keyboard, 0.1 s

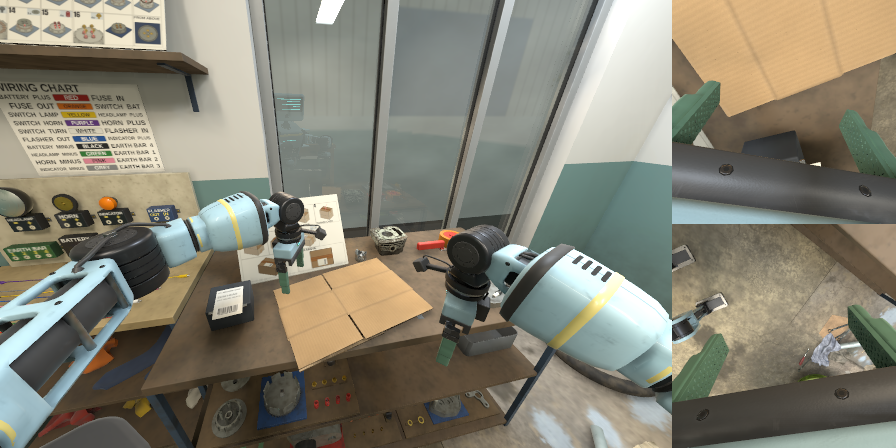R 232 406 319, -1 100 1, 54 0 84, 110. L -122 413 520, 1 100 0, -18 0 -98, 110. Base. Head 26 26. Camera 565, 0 43 90, 100 0 0

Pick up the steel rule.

B 9 -16 1.6
